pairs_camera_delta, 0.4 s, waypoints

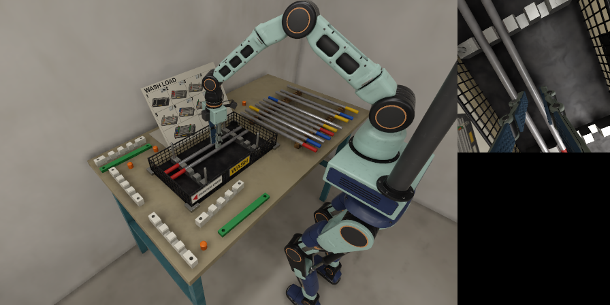R -57 -49 1091, 0 76 66, 56 54 -63, 27. Base. Camera 752, -1 -76 -65

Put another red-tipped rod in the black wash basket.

position x=+63 y=-58 z=+6 rotation rx=+0.0 ry=+13.2 rz=+11.2 | base forward=+0 left=+0 turn_left=+0.0
